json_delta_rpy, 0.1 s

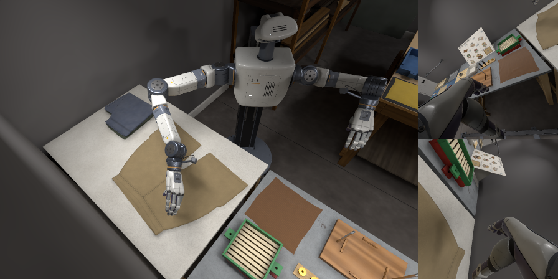R 714 -419 145, 50 -44 -75, 82 53 23, 94, tips 15 -9 124, 21 98 127, 4 102 125, -12 103 122, -28 101 104. L 434 347 264, 6 2 -100, -94 33 -5, 94, tips 15 9 124, 21 -98 127, 4 -102 125, -12 -103 122, -28 -101 104. Base. Camera 1073 -224 1061, -61 -4 -80, -4 100 -2

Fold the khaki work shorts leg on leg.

{"right": {"position": {"x": 1.6, "y": -2.5, "z": -1.4}, "rotation": {"roll": 0.3, "pitch": 0.6, "yaw": 0.0}, "grip": 0.92, "index": {"index_x": -0.3, "index_y": -1.9, "index_z": 0.2}, "ring": {"ring_x": 0.0, "ring_y": -1.1, "ring_z": 0.0}, "little": {"little_x": 0.0, "little_y": -1.2, "little_z": 0.3}}, "left": {"position": {"x": 3.1, "y": -17.7, "z": -2.8}, "rotation": {"roll": 0.2, "pitch": -0.4, "yaw": -3.0}, "grip": 0.92, "index": {"index_x": -0.1, "index_y": 1.9, "index_z": 0.1}, "middle": {"middle_x": 0.0, "middle_y": 1.9, "middle_z": 0.0}, "ring": {"ring_x": 0.0, "ring_y": 1.1, "ring_z": 0.0}, "little": {"little_x": 0.1, "little_y": 0.9, "little_z": 0.6}}}
